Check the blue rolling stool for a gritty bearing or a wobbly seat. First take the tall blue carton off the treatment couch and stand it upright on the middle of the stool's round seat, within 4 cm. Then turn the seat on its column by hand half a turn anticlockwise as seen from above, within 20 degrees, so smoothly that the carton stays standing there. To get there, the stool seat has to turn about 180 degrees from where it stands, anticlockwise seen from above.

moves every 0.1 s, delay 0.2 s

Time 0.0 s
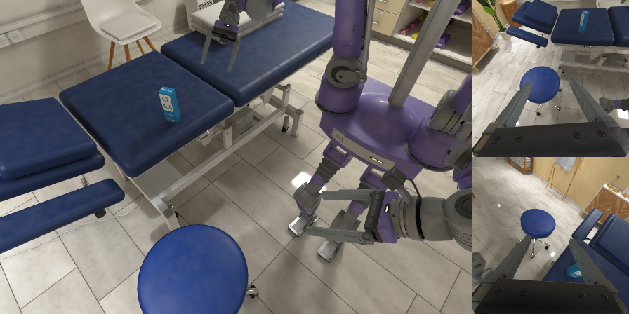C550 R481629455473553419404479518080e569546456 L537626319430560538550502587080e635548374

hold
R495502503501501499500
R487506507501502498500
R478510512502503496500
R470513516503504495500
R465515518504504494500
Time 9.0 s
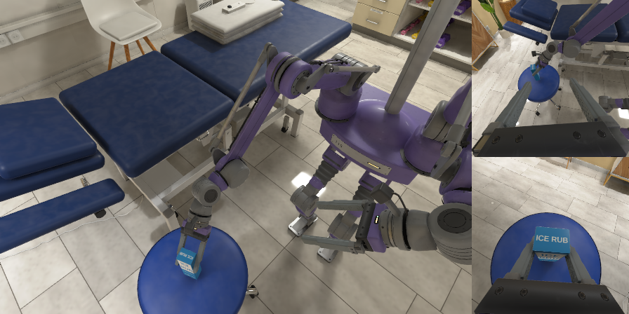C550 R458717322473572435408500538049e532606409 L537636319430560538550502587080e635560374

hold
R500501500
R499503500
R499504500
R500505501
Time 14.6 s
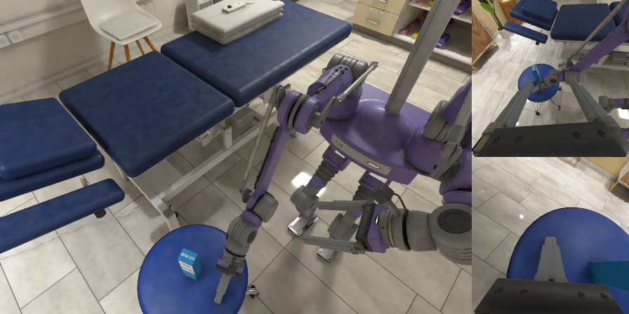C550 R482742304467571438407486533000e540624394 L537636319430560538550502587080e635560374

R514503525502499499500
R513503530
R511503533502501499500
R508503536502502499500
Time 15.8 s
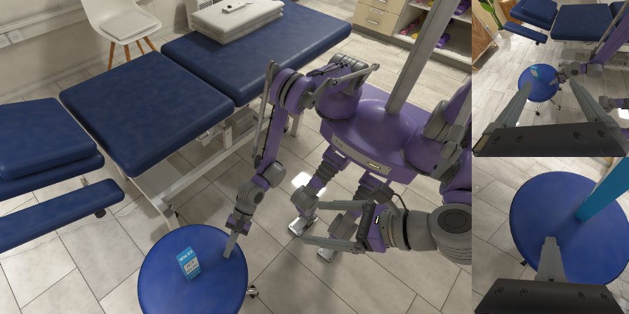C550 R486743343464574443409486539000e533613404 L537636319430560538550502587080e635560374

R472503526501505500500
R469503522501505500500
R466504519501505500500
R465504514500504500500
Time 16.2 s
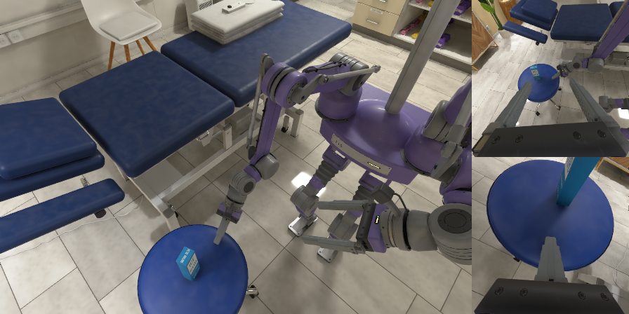C550 R476743354461574446412487545000e528614409 L537636319430560538550502587080e635560374

R463504510500504500500
R462504506500504501500
R462504502500503501500
R462505497500502501500
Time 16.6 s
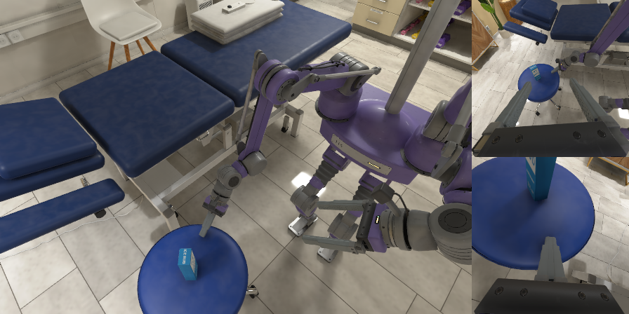C550 R461743359458574448415487550000e524616414 L537636320430560538550502587080e635560374

R462505493500502501500
R464505489499502501500
R466505486
R469505483500500501500
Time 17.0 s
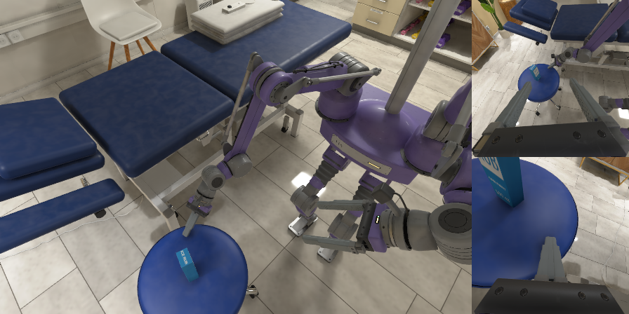C550 R446743358455572448416486553000e521621416 L537636320430560538550502587080e635560374

R473505482500500501500
R478504483
R483504484500500500500
R488504488
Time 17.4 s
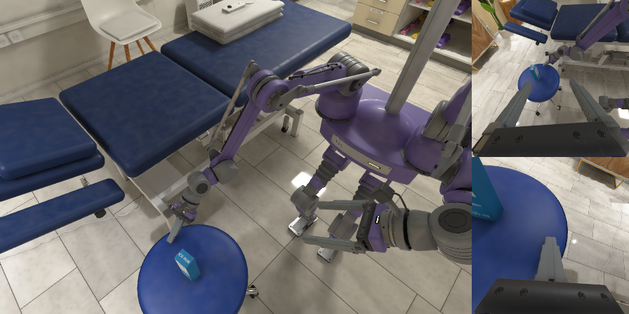C550 R434743351454571447417486554000e520627416 L537636319430560538550502587080e635560374

R492504491
R495504495
hold
hold
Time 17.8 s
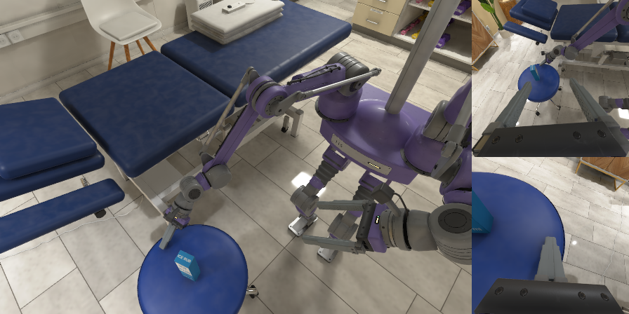C550 R430743347454570446417486553000e520630415 L537636319430560538550502587080e635560374

R499497500
R500488502501500501540
R503475506500500501540
R507464511500500500540
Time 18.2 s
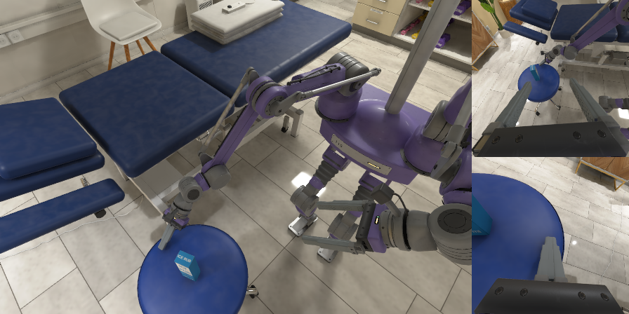C550 R429741347453571447417485553003e520628415 L537637319430560538550502587080e635560374

R510459519500500500540
R513459525500500500540
R515461530500500500534
R517465531
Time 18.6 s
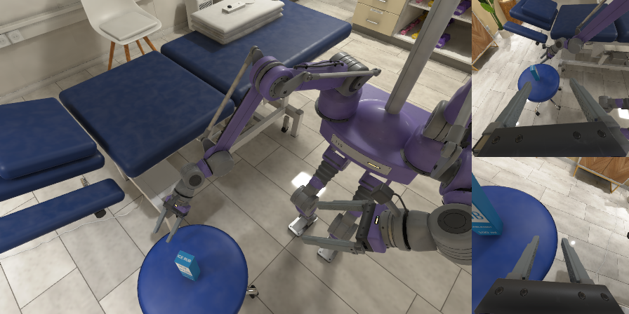C550 R434724355453570447417485553060e523610419 L537636319430560539550502587080e635560374

R515472526
R511481519
R505491510
R501497504
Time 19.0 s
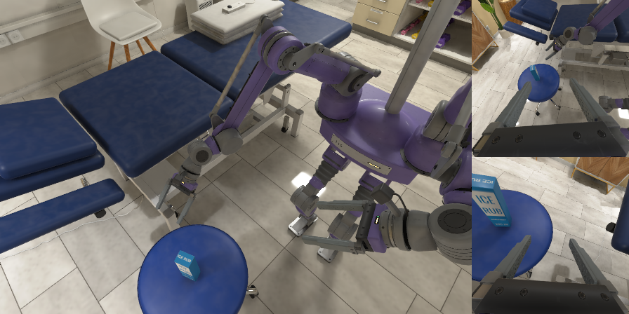C550 R440712366453570447417485553080e528595425 L537636319430560539550502587080e635560374

hold
hold
hold
hold
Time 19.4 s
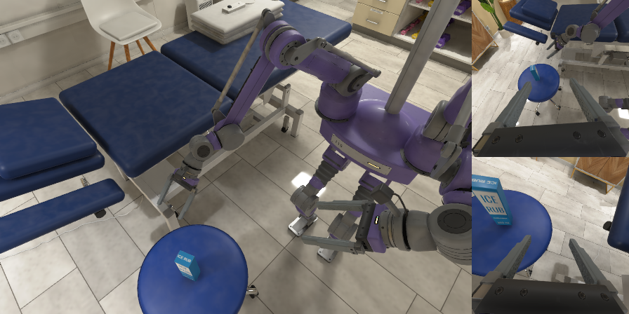C550 R440711367453570447417485553080e529595425 L537636319430560538550502587080e635560374

hold
hold
hold
hold
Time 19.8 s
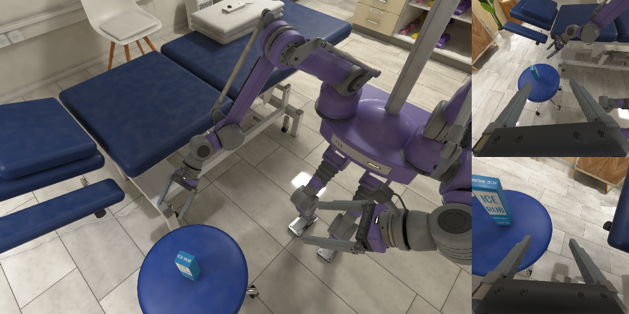C550 R440711367453570447417485553080e529595425 L537636319430560538550502587080e635560374

hold
hold
hold
hold
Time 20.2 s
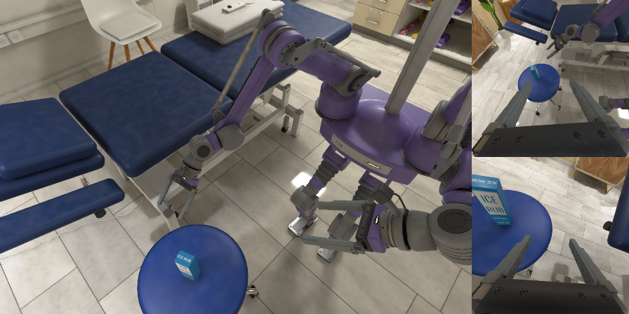C550 R440711367453570447417485553080e529595425 L537636319430560538550502587080e635560374

done
